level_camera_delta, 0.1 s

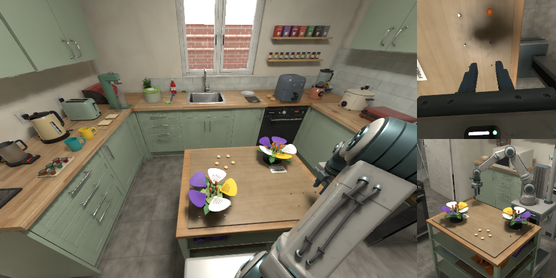R 516 566 388, 0 100 0, 9 0 -100, 30. Base. Camera 708, 0 59 81, 100 0 0

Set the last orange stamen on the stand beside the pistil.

R550518496500505499500 B500500500
